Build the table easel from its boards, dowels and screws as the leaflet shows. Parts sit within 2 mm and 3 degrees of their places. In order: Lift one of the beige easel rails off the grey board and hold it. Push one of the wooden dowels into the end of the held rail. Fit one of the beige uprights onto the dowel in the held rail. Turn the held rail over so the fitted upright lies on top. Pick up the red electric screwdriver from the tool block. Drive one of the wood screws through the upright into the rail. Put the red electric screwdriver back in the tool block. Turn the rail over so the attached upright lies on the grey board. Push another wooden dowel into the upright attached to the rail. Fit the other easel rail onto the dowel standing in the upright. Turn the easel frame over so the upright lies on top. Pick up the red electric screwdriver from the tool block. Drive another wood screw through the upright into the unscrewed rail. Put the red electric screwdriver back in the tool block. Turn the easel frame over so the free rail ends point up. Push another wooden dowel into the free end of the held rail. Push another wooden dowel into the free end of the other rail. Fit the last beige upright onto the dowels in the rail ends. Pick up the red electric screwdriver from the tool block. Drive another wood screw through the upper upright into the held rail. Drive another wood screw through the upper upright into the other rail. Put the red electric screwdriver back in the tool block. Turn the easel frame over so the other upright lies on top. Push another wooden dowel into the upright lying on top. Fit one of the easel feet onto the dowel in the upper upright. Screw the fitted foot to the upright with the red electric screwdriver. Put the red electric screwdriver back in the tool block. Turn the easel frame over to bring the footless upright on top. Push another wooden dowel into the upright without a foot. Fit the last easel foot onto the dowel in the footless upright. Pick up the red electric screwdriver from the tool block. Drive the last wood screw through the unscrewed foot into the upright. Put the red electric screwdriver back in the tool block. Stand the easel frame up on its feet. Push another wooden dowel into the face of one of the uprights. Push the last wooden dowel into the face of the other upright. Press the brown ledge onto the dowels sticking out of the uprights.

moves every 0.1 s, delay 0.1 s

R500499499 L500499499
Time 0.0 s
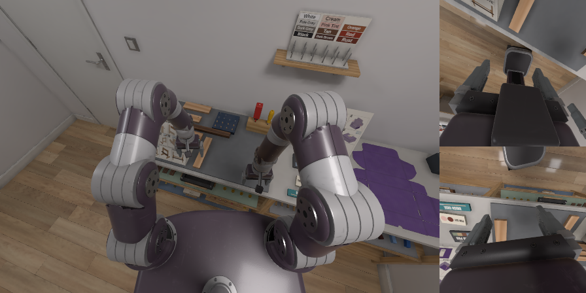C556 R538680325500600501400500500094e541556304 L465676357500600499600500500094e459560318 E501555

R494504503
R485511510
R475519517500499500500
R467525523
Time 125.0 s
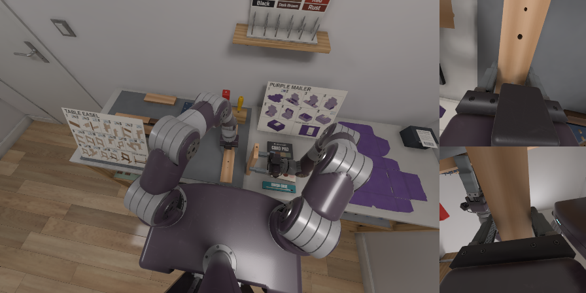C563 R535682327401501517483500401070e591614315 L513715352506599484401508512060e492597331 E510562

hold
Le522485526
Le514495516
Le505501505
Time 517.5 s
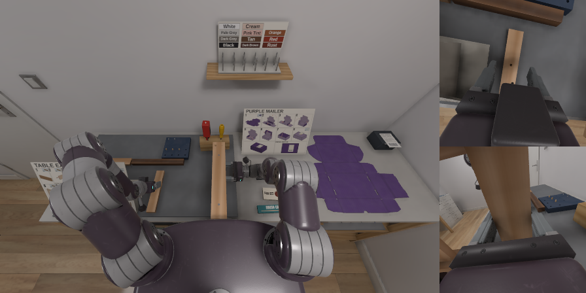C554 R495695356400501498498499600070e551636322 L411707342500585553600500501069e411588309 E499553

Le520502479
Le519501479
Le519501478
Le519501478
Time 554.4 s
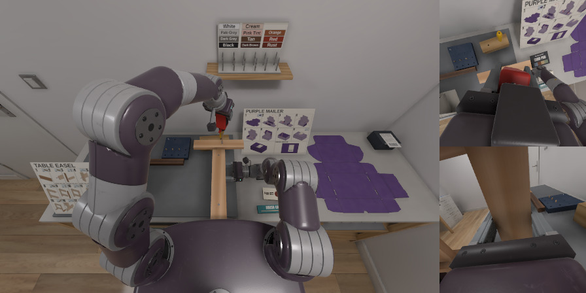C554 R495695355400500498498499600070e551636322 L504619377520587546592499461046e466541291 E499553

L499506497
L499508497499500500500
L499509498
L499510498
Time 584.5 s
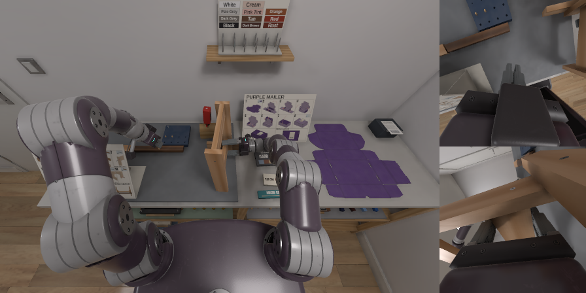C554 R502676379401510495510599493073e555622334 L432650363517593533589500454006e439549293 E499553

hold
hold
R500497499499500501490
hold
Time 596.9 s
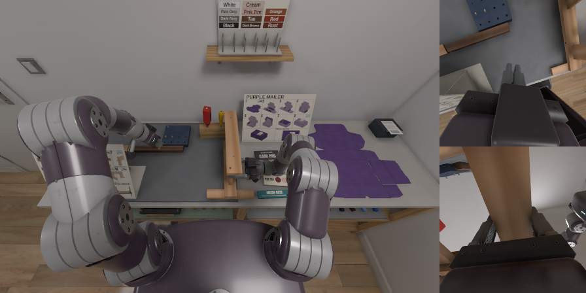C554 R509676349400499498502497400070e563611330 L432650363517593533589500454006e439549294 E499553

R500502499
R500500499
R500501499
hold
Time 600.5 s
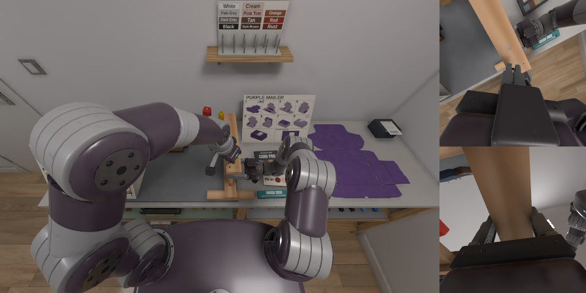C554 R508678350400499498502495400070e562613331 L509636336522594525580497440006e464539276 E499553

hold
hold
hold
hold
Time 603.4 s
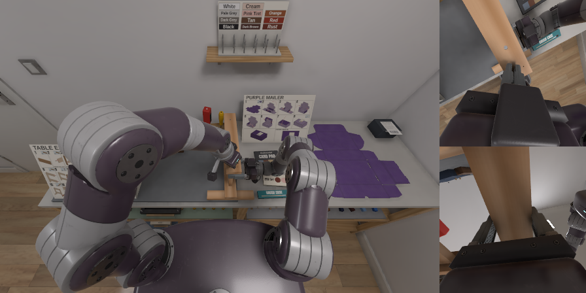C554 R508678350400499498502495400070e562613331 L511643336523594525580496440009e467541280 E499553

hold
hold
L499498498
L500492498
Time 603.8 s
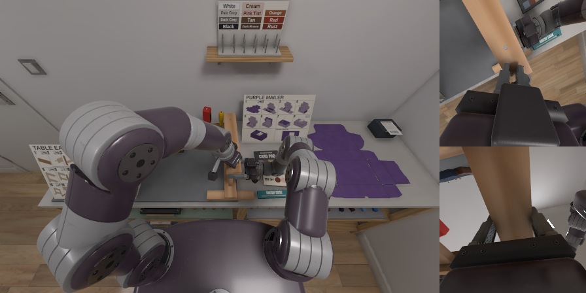C554 R508678350400499498502495400070e562613331 L511644335523594524580496440017e467541280 E499553

L501486497
L503491493
L504499489
L503505491
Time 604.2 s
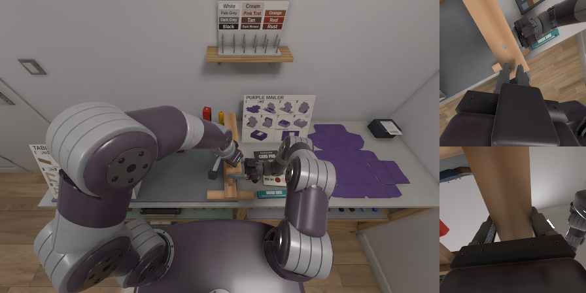C554 R508678350400499498502495400070e562613331 L512640334523594524580496440017e466540277 E499553

L501507496
L499507498
L499510498
L499513497
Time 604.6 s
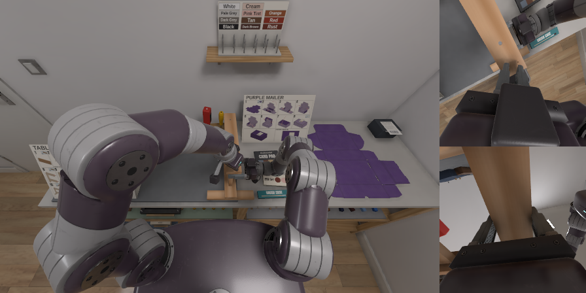C554 R509678350400499498502495400070e562614331 L513642332523594525580496440017e467540278 E499553

L499514497
L499513497
hold
hold
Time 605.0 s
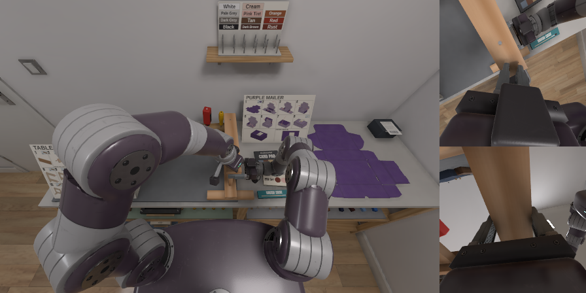C554 R509678350400499498502495400070e562614332 L513643332523594526580497440017e467541278 E499553

L499513497498500500500
L499514497
hold
hold
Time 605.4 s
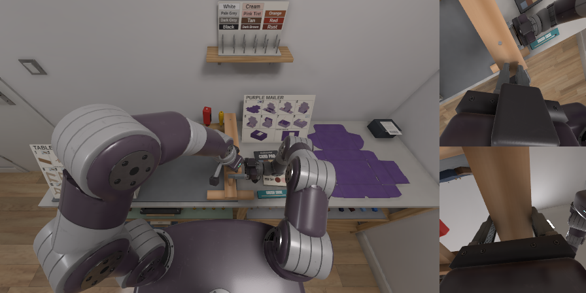C554 R509678351400499498502495400070e562614332 L513643333524593527580497440017e467541278 E499553

hold
R500498500503500500500
hold
hold
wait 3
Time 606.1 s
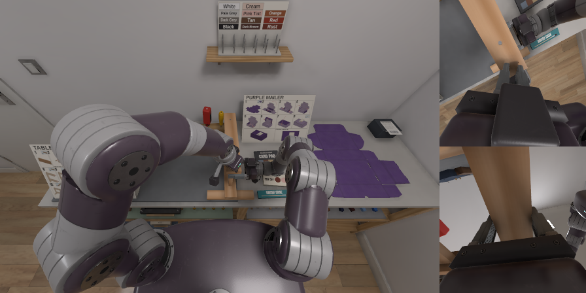C554 R508678350400499498502495400070e562613332 L513643332523594526580497440017e467541278 E499553

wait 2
R500500500500500500524 L499501498
R502500500 L497489501498500500503
R512501499499500500500 L488479512504497499500
R524501498 L474479520509493498504
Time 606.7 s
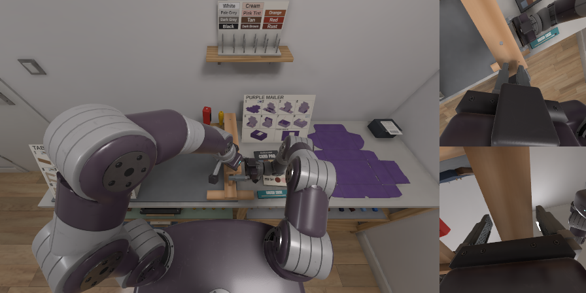C554 R511678350400499498502494400094e564614330 L510639334523593528581497441020e464539275 E499553

R534497497 L464487525512489496500
R536490498 L460494529513486494504
R524475499 L458498531513485493500
R507462500 L459498529513485494504
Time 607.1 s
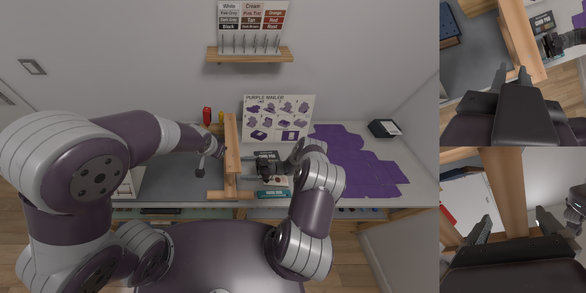C554 R524673350400499499501494400094e573610328 L494635347523585548591499458028e458539273 E499553

R499464499 L463498524511488496500
R498474498500500500500 L472498517508492497500
R499479499 L477498514507493498500
R500480500 L479498513506493499500
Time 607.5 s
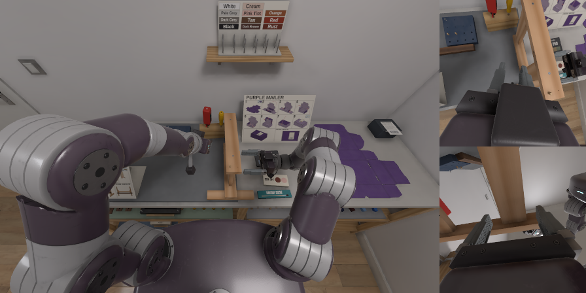C554 R525660350400499499501494400094e573597327 L483635355520576562596499471032e456540274 E499553

R500479499 L479498514506493499504
R499469499 L471501519508491498500
R499457500 L461504525510487497504e497506521
R499451500 L455510526508481498500
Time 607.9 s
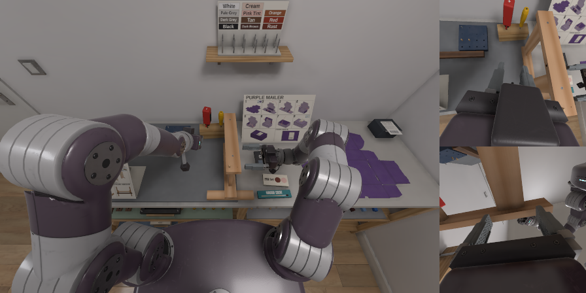C554 R525649350400499499501494400094e572590325 L472636362514570570598498482040e455542276 E499553

R499450500 L453517524504476500505
R499452500 L455524520501474502500
R500450500 L456530518499473503504
R500450500 L459533515498473504500
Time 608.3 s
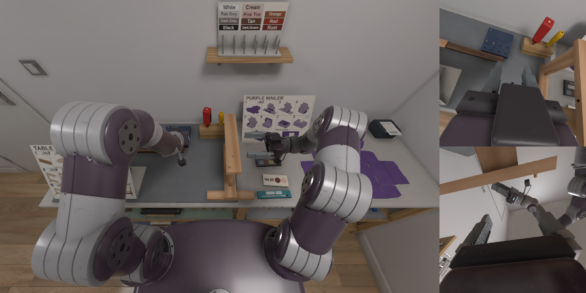C554 R525625351400500499501494400094e569569316 L450647374484567573598500522049e455549295 E499553

R500451499 L461534512497473506504
R500458499 L461534511497473506500
R500468499 L462532510497473505504
R499479499 L463530510498472503500
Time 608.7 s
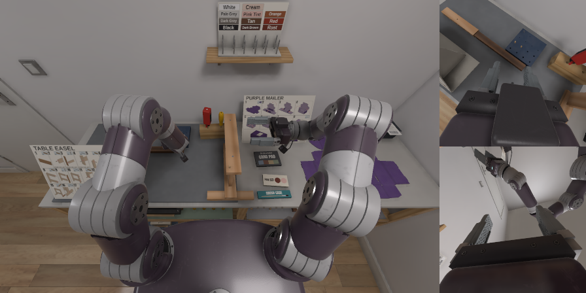C554 R525607351400500499501494400094e565557308 L433662379452568556581509558057e457562313 E499553

R499489500 L465528510499471501503
R500495499 L468528509499471499500
L470528508500472497504
L472528507501473495500
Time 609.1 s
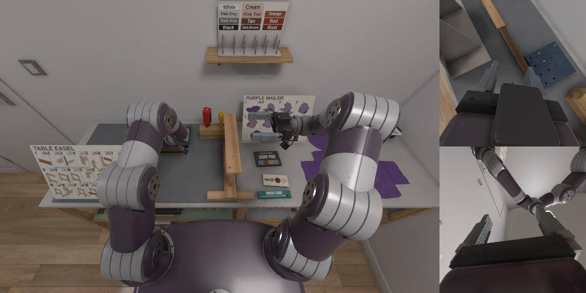C554 R525605351400499499501494400094e565556307 L419675383434569529548510587064e455577327 E499553

L475528507501474493503
L477530507502475490500
L480530508503477487500
L484526508504480487500
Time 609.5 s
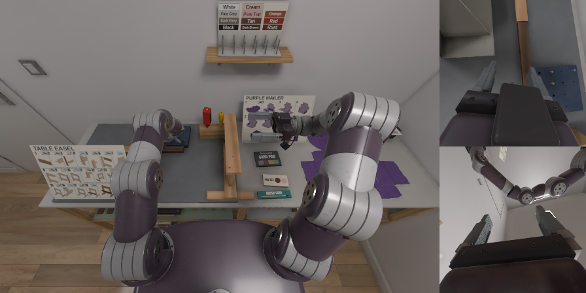C554 R525605351400499499501494400094e565556307 L410687386436577507517505598067e450589333 E499553

L489520506503485490500
L494512504502492494500
L497505501502496497500
L499501500
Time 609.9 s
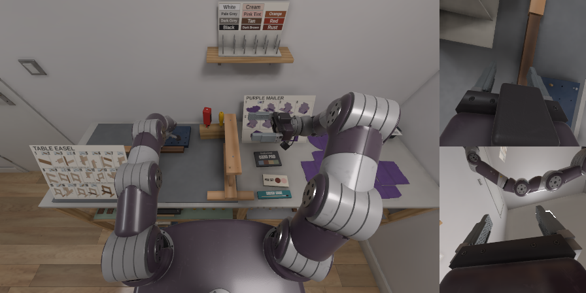C554 R525605350400499499501494400094e565556307 L406695389447585498497500600067e443601336 E499553

L500499500501500499500
L500499499
hold
hold
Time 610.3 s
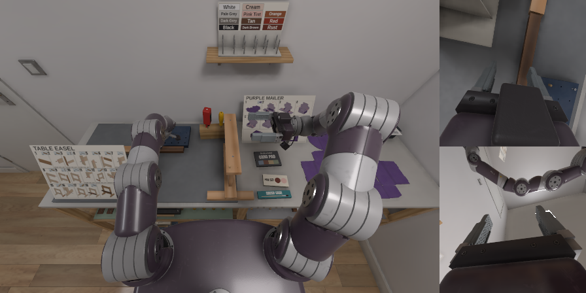C554 R525605351400499499501494400094e565556307 L406695389447585499497499600067e442601336 E499553

B501504500
B502513500
B504525499
B506535499
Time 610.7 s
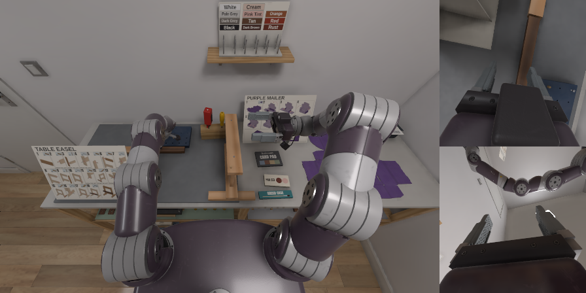C554 R524605351400499499502494400094e563556307 L404694389447585499497499600067e440601336 E499553

B507544499
B508551499
B509558498
B510562498
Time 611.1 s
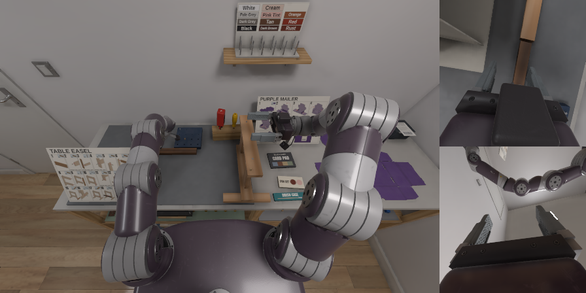C554 R524605351400499499502494400094e565556307 L405695389447585499497499600067e442601336 E499553

R499499499 B511564498
B511563498
B510562498
B509559499
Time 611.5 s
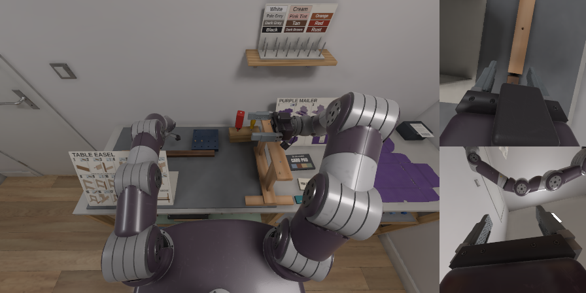C554 R525605351400499499501494400094e566556307 L406695389447585499497499600067e443601336 E499553

B509553499
B508546499
B506537499
B504529499
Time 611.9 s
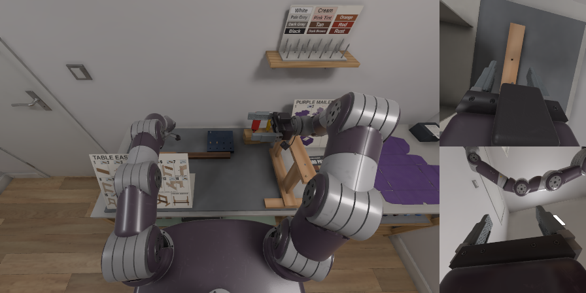C554 R525605351400499499501494400094e567556307 L406695389448585499497499600067e444601336 E499553

B503518499
hold
hold
hold
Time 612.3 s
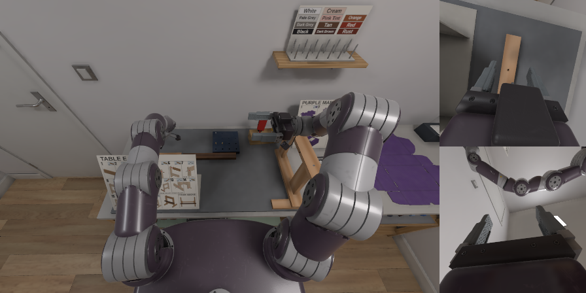C554 R525605351400499499501494400094e566556307 L406695389448585499497499600067e443601336 E499553

hold
hold
hold
hold
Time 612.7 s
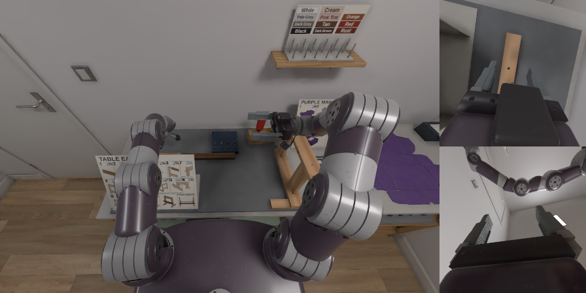C554 R525605351400499499501494400094e565556307 L406695389447585499497499600067e442601336 E499553

hold
hold
L504498500
L507498501
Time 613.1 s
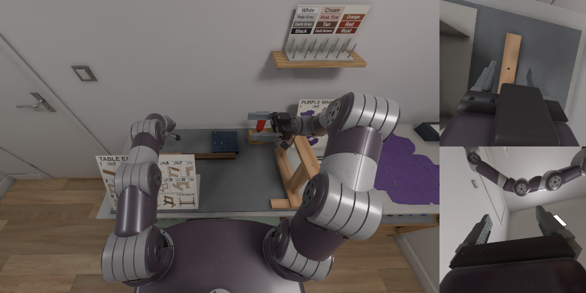C554 R525605351400499499501494400094e565556307 L406695389447585499497499600067e443601336 E499553

L506499501499501501500
L503499500
L501499499500500500500
hold
